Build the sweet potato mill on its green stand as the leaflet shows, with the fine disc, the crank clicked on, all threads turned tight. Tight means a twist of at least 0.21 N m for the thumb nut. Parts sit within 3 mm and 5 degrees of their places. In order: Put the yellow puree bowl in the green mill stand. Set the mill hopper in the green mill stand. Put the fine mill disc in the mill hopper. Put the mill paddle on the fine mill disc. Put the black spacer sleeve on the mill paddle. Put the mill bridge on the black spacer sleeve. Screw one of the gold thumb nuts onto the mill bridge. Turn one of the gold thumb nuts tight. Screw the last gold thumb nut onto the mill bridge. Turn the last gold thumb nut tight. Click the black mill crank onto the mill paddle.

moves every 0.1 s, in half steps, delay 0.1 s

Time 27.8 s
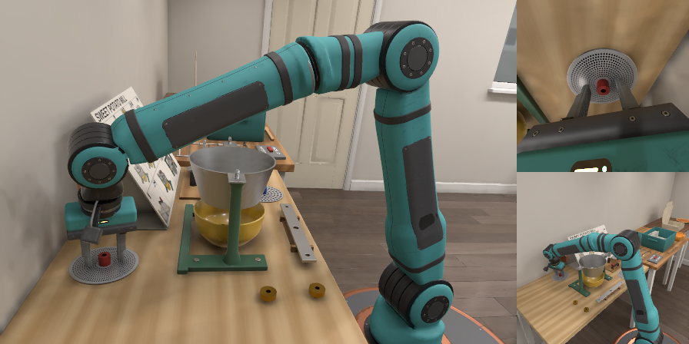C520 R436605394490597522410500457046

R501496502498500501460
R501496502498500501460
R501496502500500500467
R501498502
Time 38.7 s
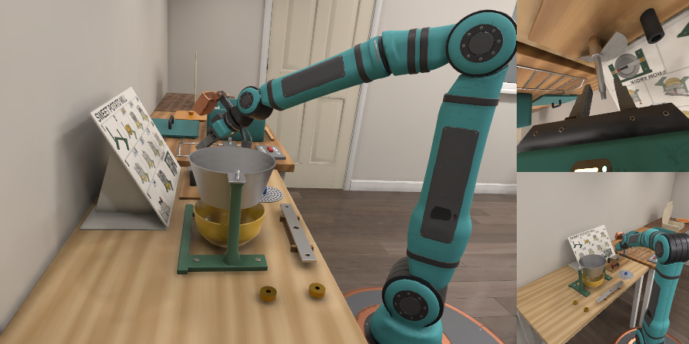C520 R463583521433568529460500408040

hold
hold
hold
R503498498500500500460
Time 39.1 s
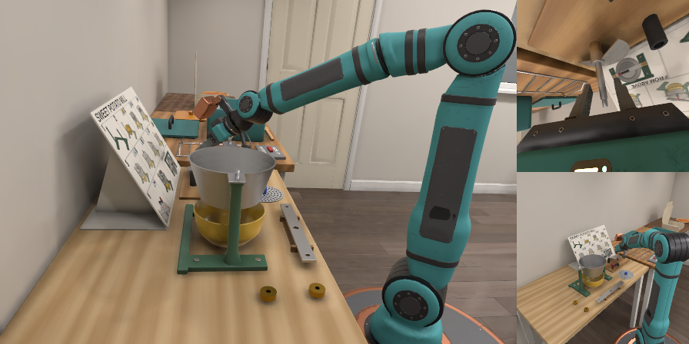C520 R463585521433568529460500408040

hold
hold
hold
R502494499
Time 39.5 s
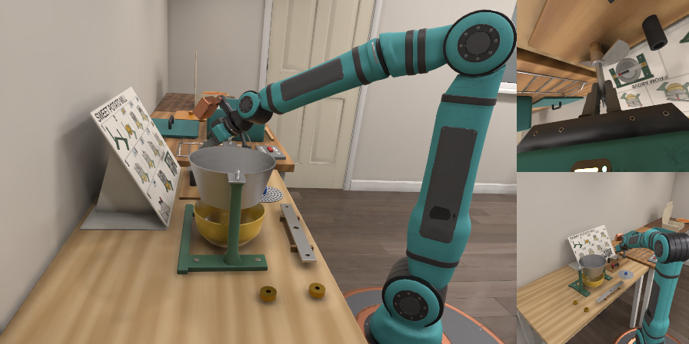C520 R464586521433568529460500408011

R502484499
R502466499
R503436498
R504406495
R505380486
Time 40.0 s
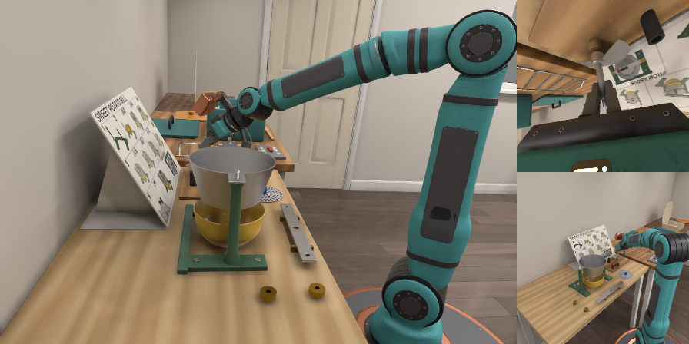C520 R464582521433568529460500408011

R509366476
R515364457
R519370439
R526386417500500500500
